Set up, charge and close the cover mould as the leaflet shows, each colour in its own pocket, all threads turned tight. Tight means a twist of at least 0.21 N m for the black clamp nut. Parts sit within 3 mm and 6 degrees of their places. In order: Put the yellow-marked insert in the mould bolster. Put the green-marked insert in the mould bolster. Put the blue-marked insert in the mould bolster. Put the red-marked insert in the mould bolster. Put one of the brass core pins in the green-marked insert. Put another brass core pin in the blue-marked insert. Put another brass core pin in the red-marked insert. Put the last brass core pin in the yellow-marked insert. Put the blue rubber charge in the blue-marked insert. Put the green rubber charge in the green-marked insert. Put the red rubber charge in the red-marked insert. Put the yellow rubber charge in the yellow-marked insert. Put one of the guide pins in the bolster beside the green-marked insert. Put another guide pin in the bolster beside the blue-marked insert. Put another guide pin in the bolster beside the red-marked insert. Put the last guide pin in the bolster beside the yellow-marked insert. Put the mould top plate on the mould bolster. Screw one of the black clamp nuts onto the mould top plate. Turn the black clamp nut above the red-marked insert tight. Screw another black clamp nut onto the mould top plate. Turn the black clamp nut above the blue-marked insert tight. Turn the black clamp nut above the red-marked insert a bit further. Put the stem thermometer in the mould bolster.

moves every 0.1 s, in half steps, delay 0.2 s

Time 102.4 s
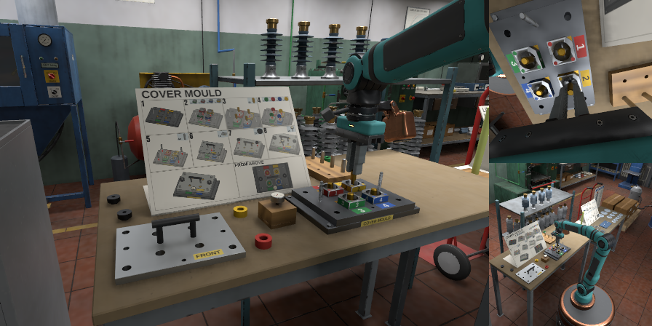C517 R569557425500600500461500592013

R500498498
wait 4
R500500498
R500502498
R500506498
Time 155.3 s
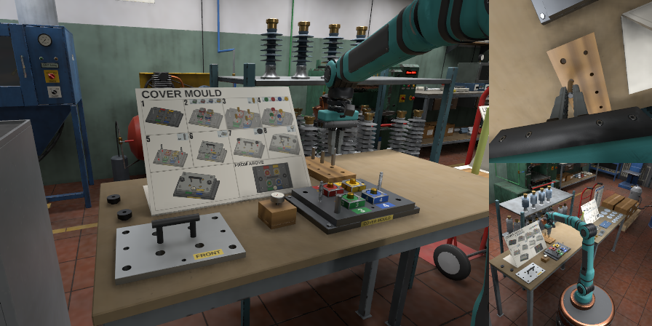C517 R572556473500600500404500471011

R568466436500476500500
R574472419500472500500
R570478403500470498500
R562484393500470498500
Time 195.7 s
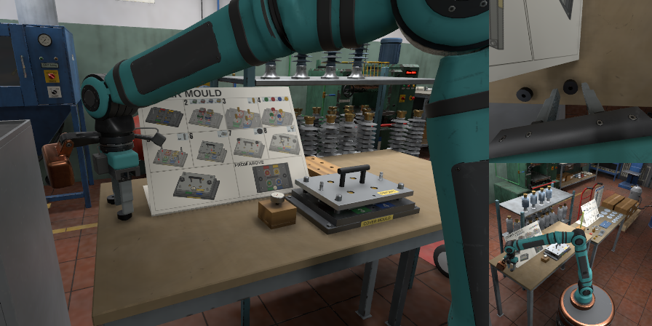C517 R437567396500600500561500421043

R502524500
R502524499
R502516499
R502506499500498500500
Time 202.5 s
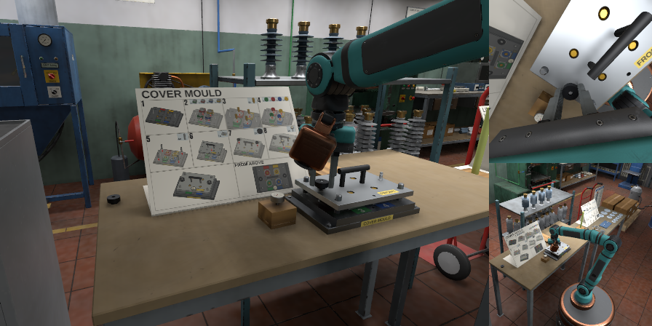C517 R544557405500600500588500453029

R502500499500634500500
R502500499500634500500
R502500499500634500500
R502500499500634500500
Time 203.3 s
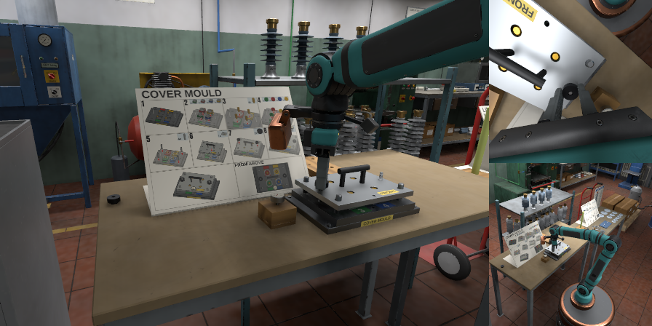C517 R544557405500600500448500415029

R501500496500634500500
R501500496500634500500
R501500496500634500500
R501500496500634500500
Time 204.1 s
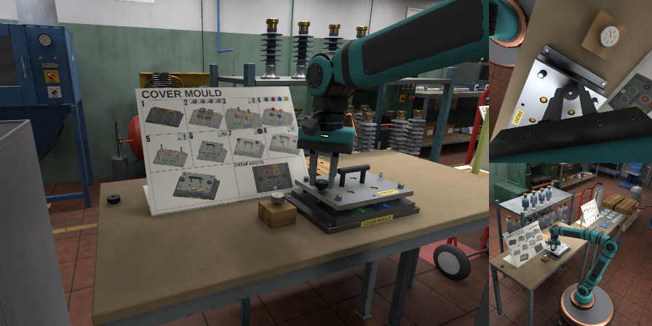C517 R544557405500600500418500557029

R501500496500634500500
R500500498500634502500
R500500498500634502500
R500500498500634502500
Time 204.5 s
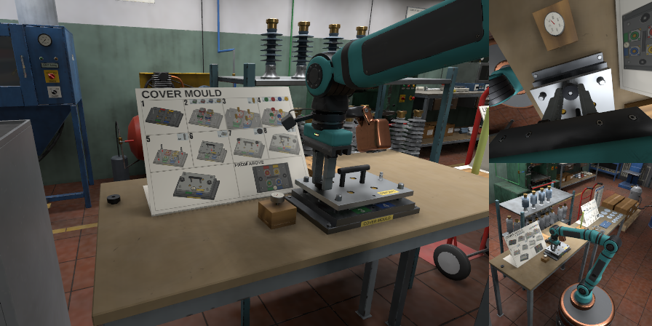C517 R544557405500600501486499599029

R500500498498634500500
R500500498498626500500
R500500498500588502500
R500500498500546502500
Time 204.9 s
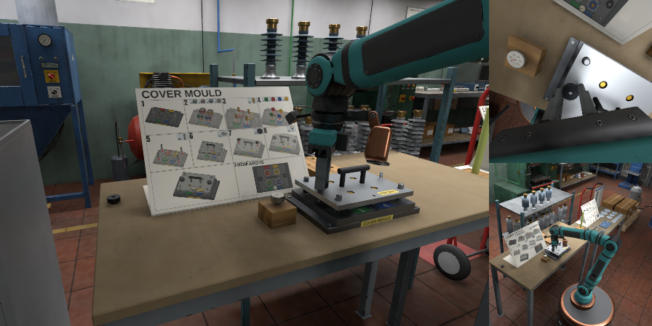C517 R544557405501600500562499579029

hold
hold
hold
R500500498500454500510
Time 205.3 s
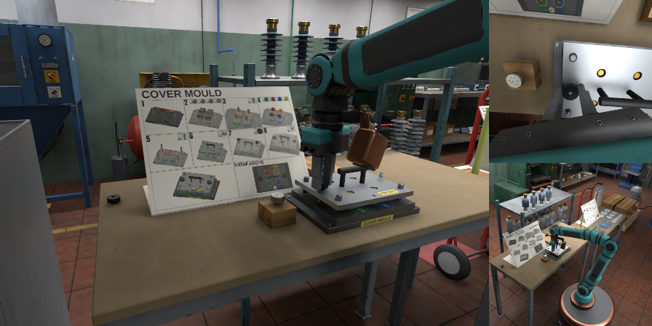C517 R544557405500600500576500565029

R500500498500408500500
R500500498500374500500
R500500498500366500500
R500500498500364500500
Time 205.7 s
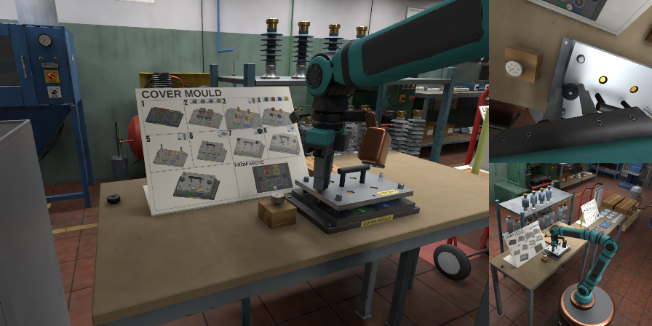C517 R544557405500600500542500591029

R500500498500364500500
R500498498500366500500
R500498498502366500500
R500498498502366500500
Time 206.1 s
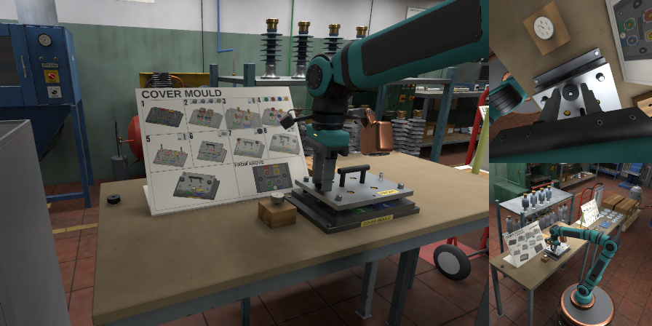C517 R544557405500600500461500592039

R502496499502366500500
R502496499500366500500
R500498498500366500500
R500498498500366500500
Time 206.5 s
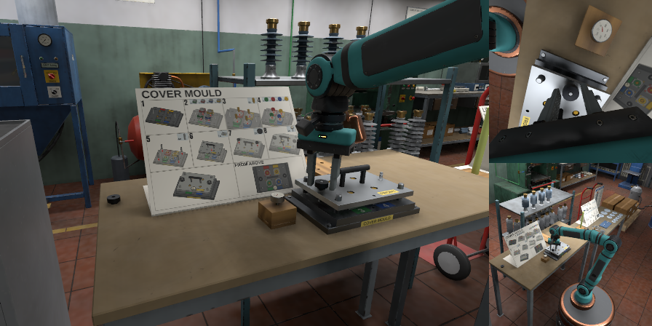C517 R544557405500600500406500534039

R500498498502366500500
R502498499502366500500
R502498499500366500500
R500498498500366500500
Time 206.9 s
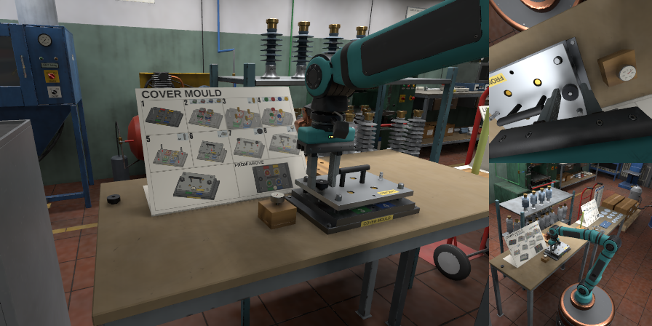C517 R544557405500600500411500454039

R500498500500366500500
R500498498500366502500
R502498499500366500500
R502498499500366500500
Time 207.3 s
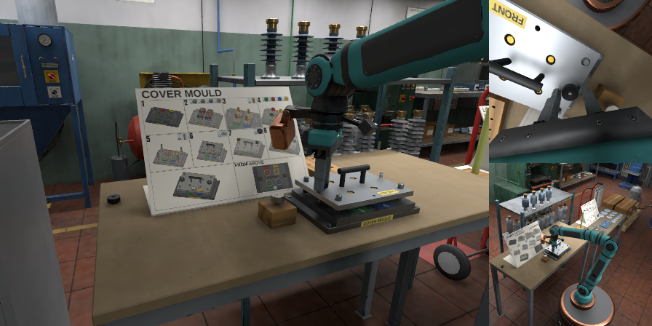C517 R544557405500600501473501404039

R500498498500366500500
R500498498498366500500
R500498500498366500500
R500498500500366500500
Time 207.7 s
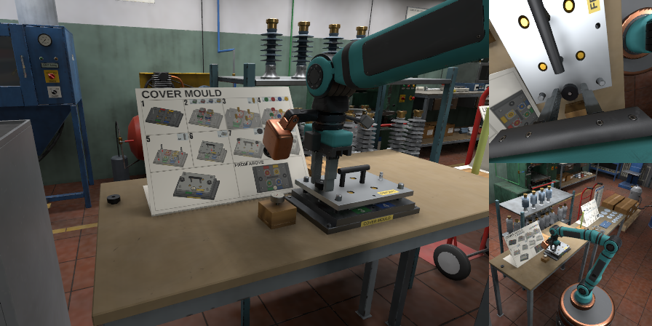C517 R544557404500600501553501415039

R500496500500366500500
R500496498500366500500
R500498498500374498500
R502498499500412500500
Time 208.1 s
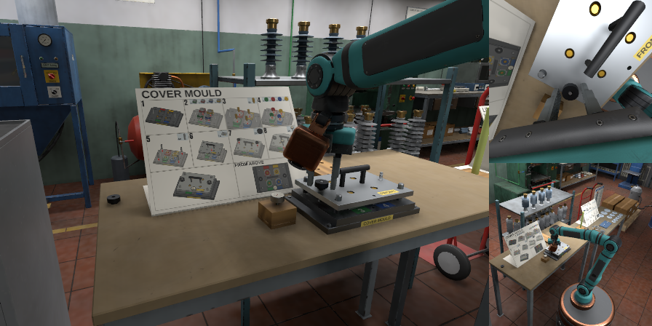C517 R544557405500600500598500481039

R502498499500454500500
hold
R500498498
hold
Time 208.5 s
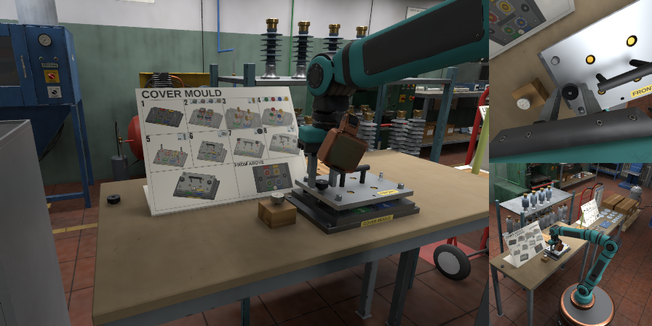C517 R544557405499600500598500521039

R500498498500502500481
hold
hold
hold
R500498498500508500500
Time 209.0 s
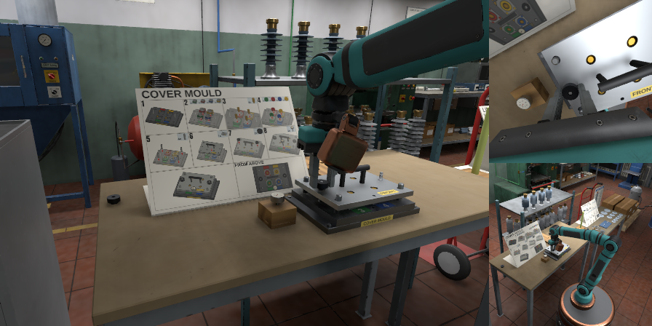C517 R544557405500600500598500520029

R500498498500546500500
R500498498500590500500
R500498498500620500500
R500498498500630500500
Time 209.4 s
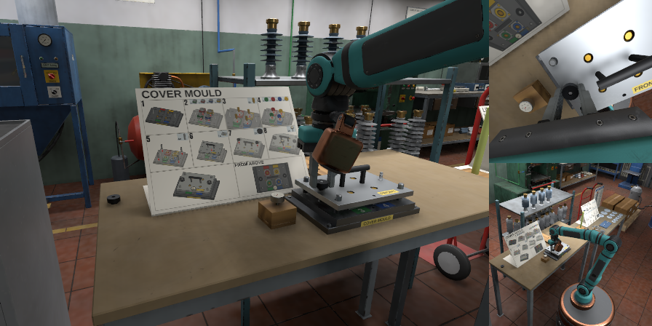C517 R544557405500600500600500496029

R502498499500634500500
R502498499500634500500
R502498499500634500500
R502498499500634500500
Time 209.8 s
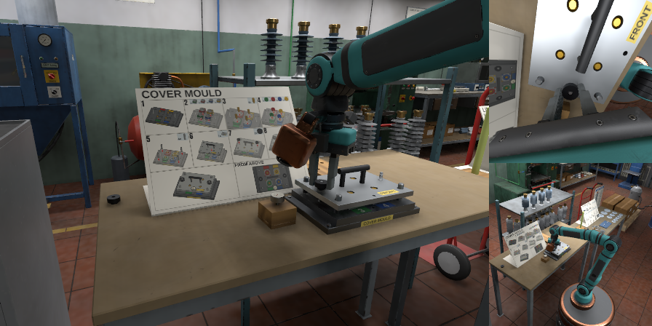C517 R544557405500600500566500425029

R502498499500634500500
R502498499500634500500
R502498499500634500500
R503498497500634500500
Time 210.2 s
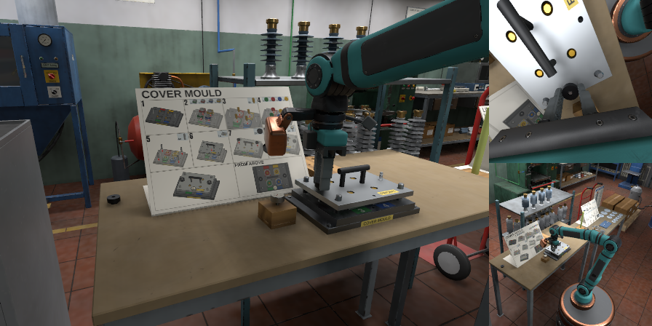C517 R544557405500600500490500401029

R503498497500634500500
R503498497500634500500
R503498497500634500500
R501498496500634500500
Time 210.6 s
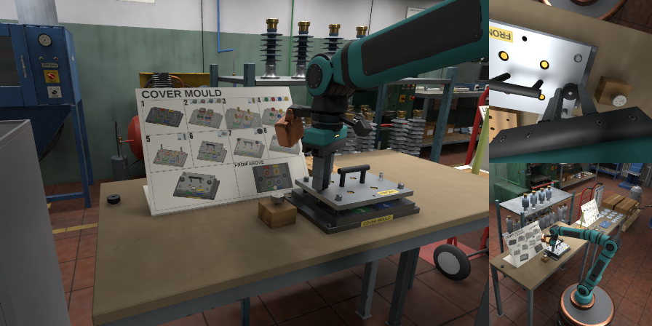C517 R544557405500600500420500440029

R501498496500634500500
R501498496500634500500
R501498496500636500500
R501498496500636500500
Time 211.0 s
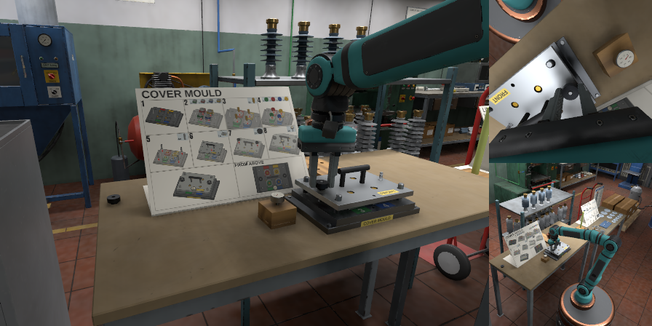C517 R544557405500600501402500518029

R501498496500634502500
R501498496500634502500
R501498496500634502500
R500498498498634501500
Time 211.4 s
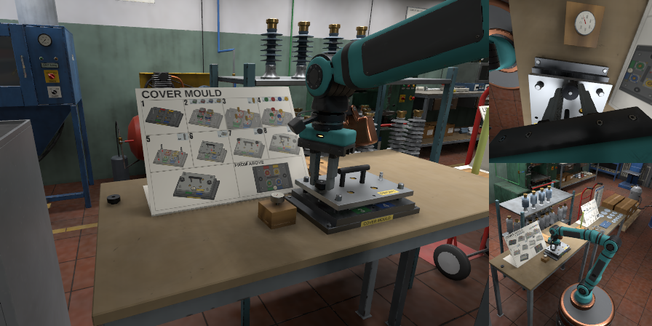C517 R544557405500600501447499585029

R500498498498634501500
R500498498500634500500
R500498498500634500500
R500498498500626500500
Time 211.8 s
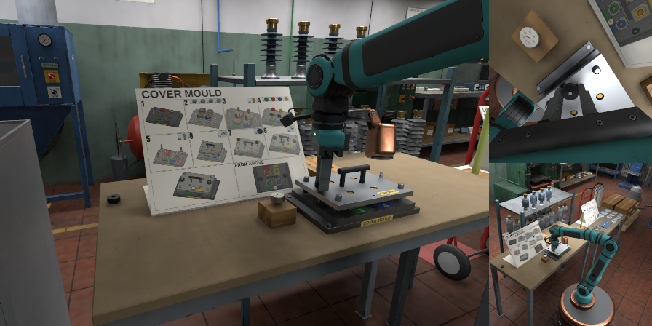C517 R544557405500600501526499597029

R500498498500588502500
R500498498500546502500
hold
hold
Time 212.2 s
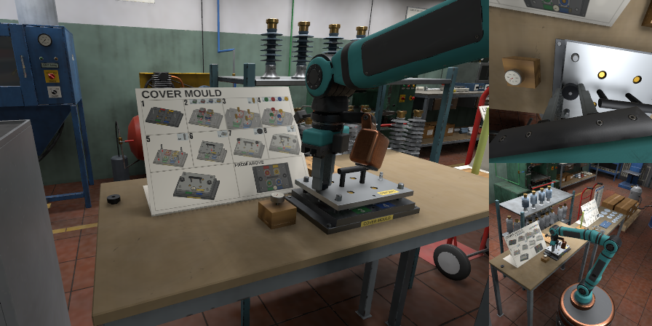C517 R544557405500600500575500566029

hold
R500498498500454500510
R500498498500408500509
R500498498500374500500
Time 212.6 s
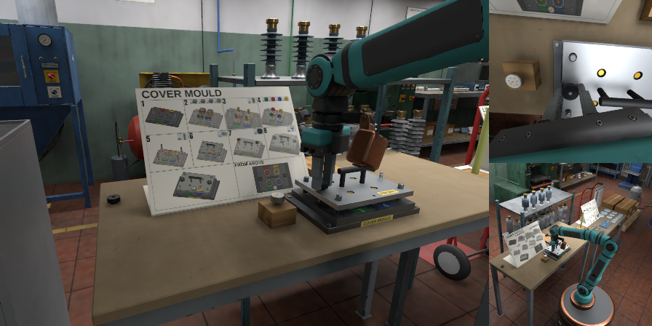C517 R544557405500600500572500569039

R500498498500366500500
R500498498500366500500
R500498498500366500500
R500498498500366500500
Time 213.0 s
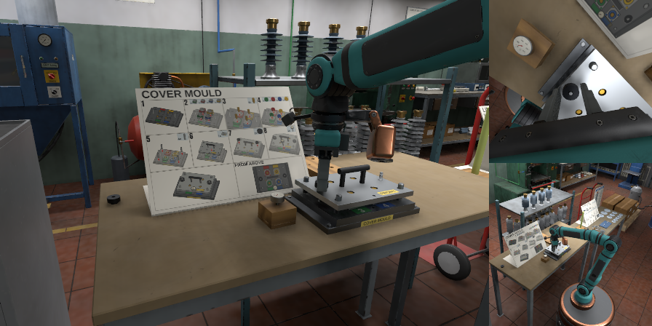C517 R544557405500600500502500600038

R500498498502366500500
R500498498502366500500
R502498499502366500500
R502498499500366500500
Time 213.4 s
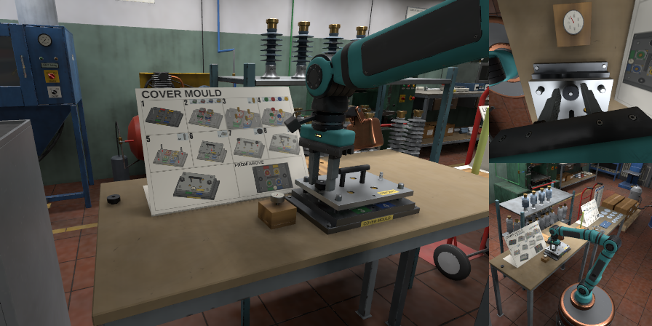C517 R544557405500600500428500569038

R500498500500366500500
R500498500500366500500
R500498498502366500500
R502498499502366500500
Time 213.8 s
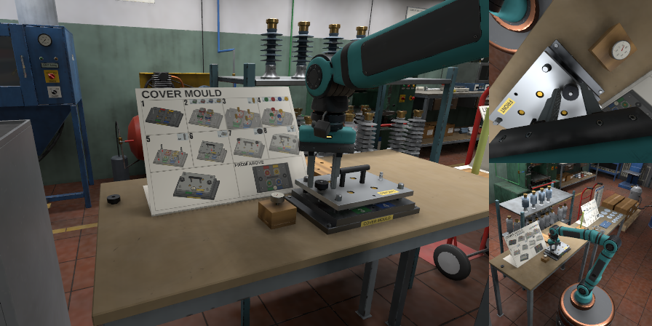C517 R544557405500600500400500494038

R502498499500366500500
R500498498500366500500
R500498498500366500500
R500498498500366502500
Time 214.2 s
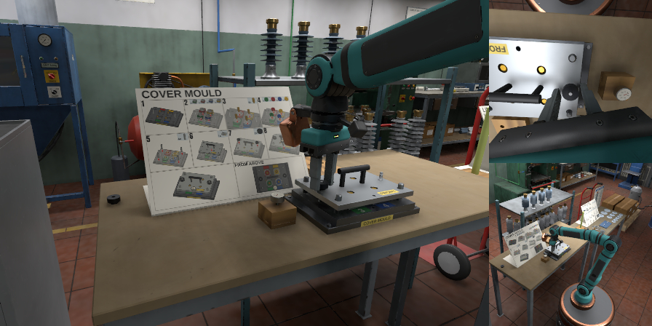C517 R544557405501600500437501422038

R502498499500366500500
R500498500500366500500
R500498498500366500500
R500498498498366500500
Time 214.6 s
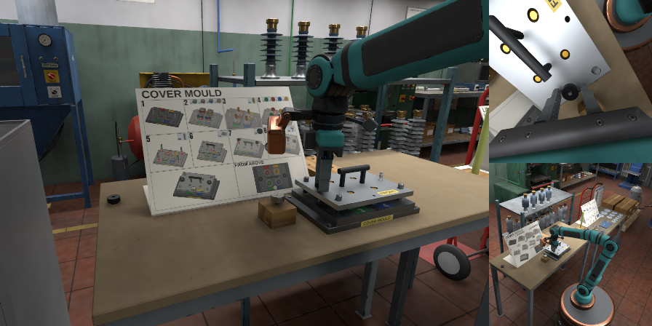C517 R544557405500600501514501401038

R502498499498366500500
R502498500500366500500
R500498498500366500500
R500498498500366500500
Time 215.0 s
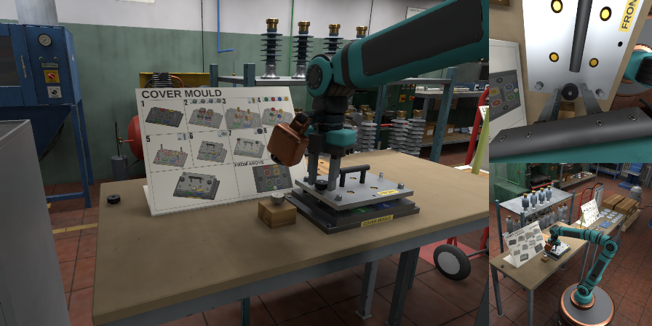C517 R544557405500600500582500443038

R500498498500374500500
R500498500500412500500
R500498498500456498500
R500498498500486498500
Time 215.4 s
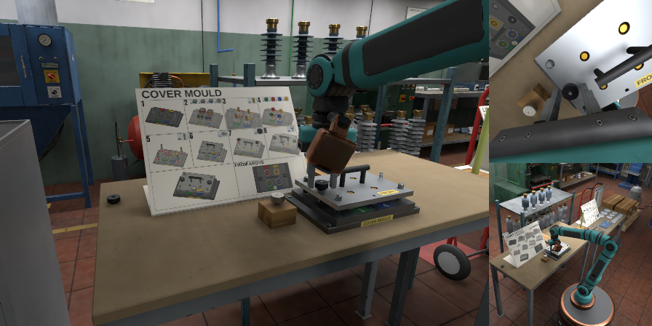C517 R544557405499600500599501514038

hold
hold
R502498499500502500482
hold
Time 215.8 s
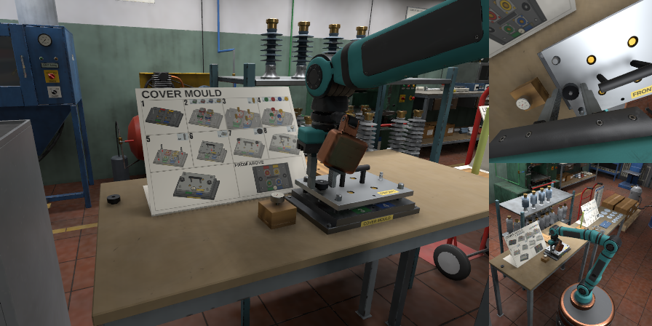C517 R544557405500600500598500521038

hold
R500498498500500500500
R500498498500506500500
R500498498500546500500
R500498498500590500500
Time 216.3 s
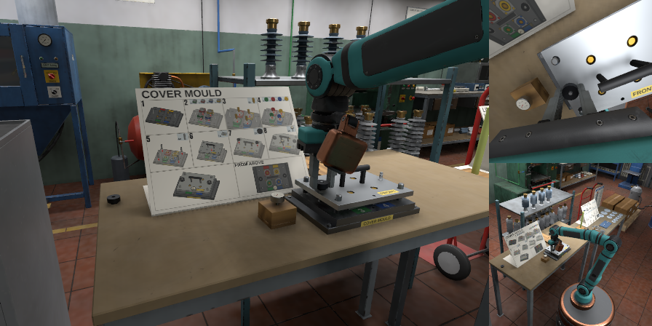C517 R544557405500600500598500520029

R500498498500620500500
R500498498500630502500
R500498498500634502500
R502498499500634500500
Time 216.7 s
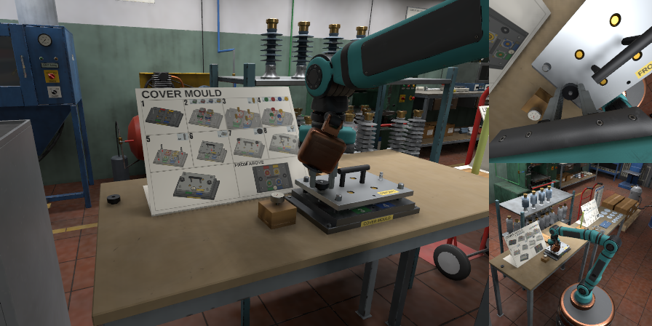C517 R544557405500600500595500467029

R502498499500634500500
R502498499500634500500
R502498499500634500500
R502498499500634500500
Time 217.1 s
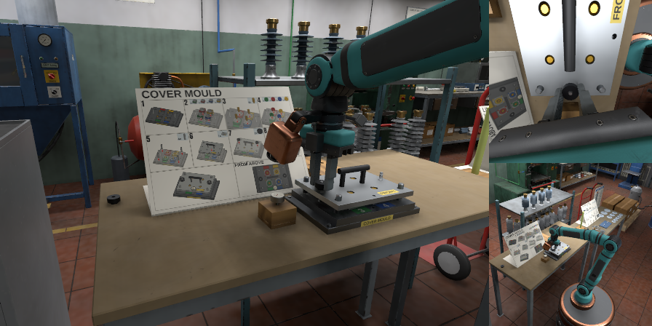C517 R544557405500600500540500408029

R502498499500634500500
R502498499500634500500
R502498499500634500500
R502498499500634500500
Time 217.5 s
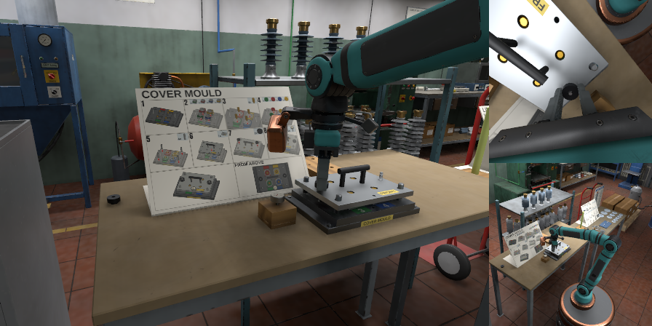C517 R544557405500600500460500408029

R503498497500636500500
R501498496500636500500
R501498496500634500500
R501498496500634500500
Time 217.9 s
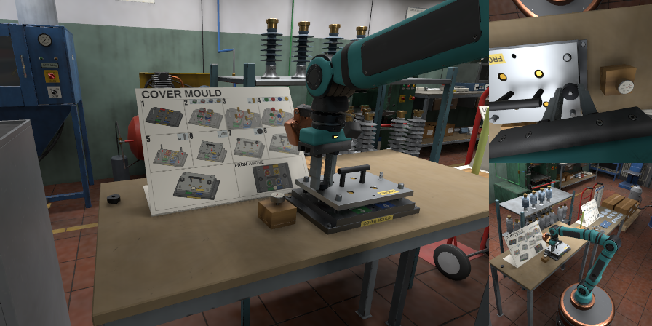C517 R544557405500600500405500467029

R501498496500634500500
R501498496500634500500
R500498498500634500500
R500498498500634500500
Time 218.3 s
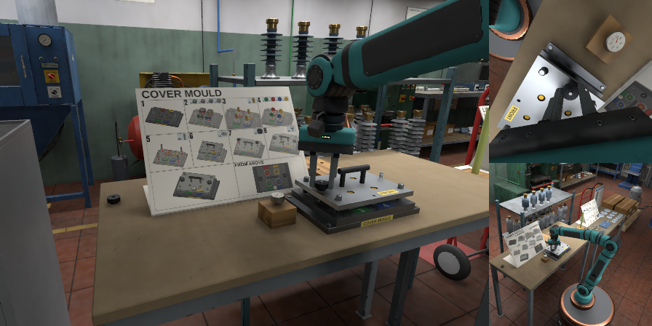C517 R544557405500600500408499538029

R500498498500634500500
R500498498500634500500
R500498498500634500500
R500498498500634500500
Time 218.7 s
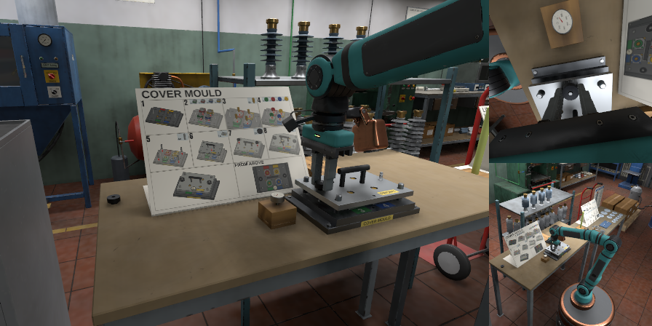C517 R544558405500600501475499597029

R500498498500634502500
R500498498500628502500
R500498498500588502500
R500498498500544500500
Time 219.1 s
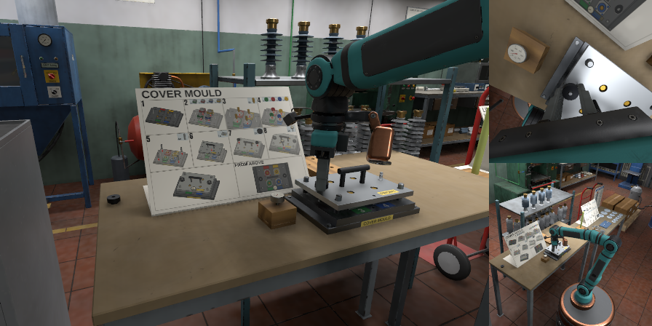C517 R544558405500600500554499584029

hold
hold
hold
R500498498500456500510
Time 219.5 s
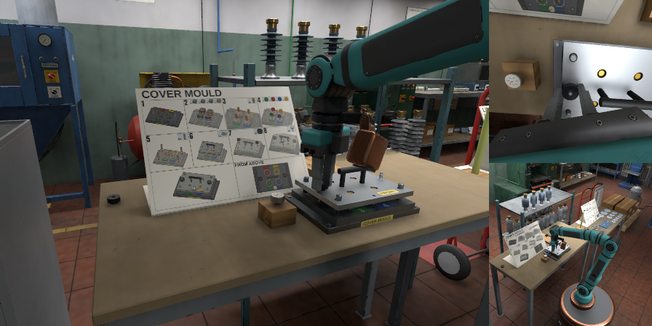C517 R544558405500600501576499565029

R500498498500410500500
R500498498500376500500
R500498498500366500500
R500498498500366500500
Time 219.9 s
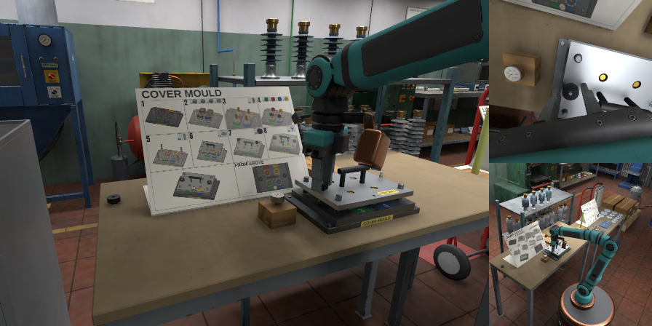C517 R544558405500600500551500586039

R500498498500366500500
R500498498500366500500
R502498499500366500500
R502498499502366500500
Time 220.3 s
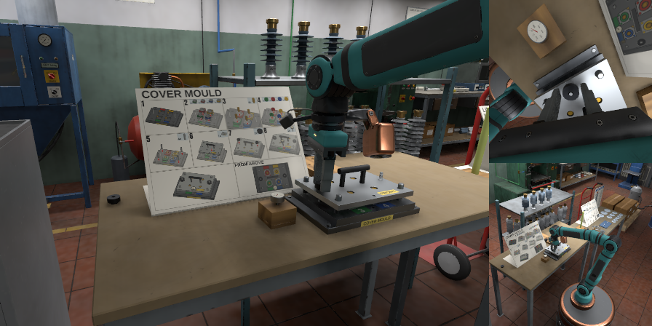C517 R544558405500600500471500596039

R502498499502366500500
R500498498502366500500
R500498500500366500500
R500498500500366500500
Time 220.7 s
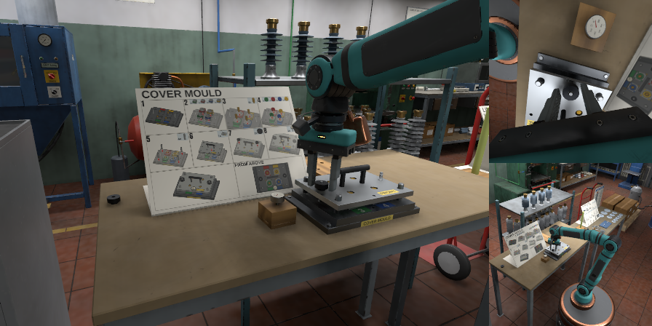C517 R544558405500600500410500544039

R500498498500366500500
R500498498502366500500
R500498498502366500500
R502498499500366500500
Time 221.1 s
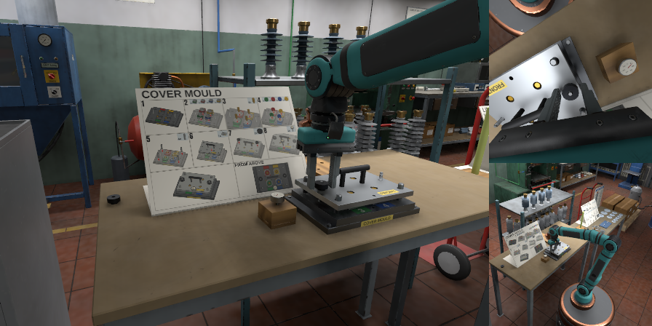C517 R544558405500600500407500464039

R502498499500366500500
R502498499500366500500
R500498498500366502500
R500498498498366500500
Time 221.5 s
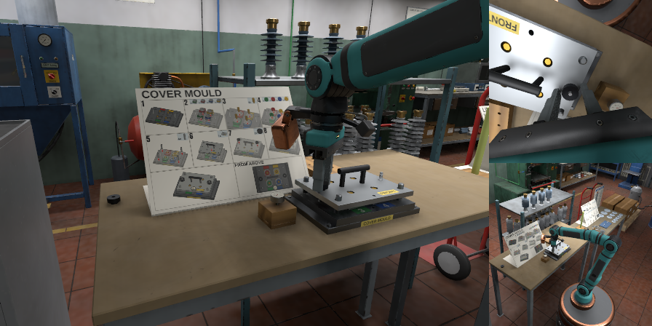C517 R544558405500600501463501407039

R500498498498366500500
R500498500500366500500
R500498500500366500500
R502498499500366500500
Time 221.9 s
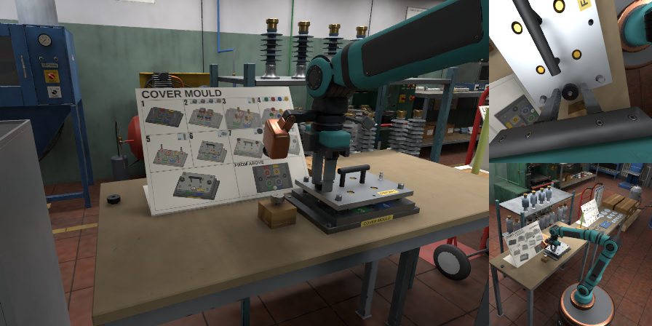C517 R544558405500600500544500410039

R502498499500366500500
R500498498500366500500
R500498498500372500500
R500498498500412498500
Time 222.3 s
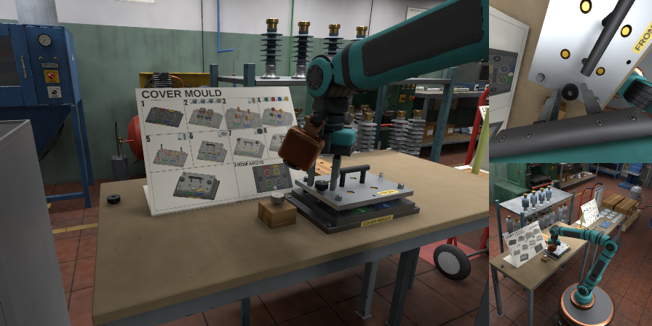C517 R544558405499600501596501471039

R500498498500456498500
hold
hold
hold
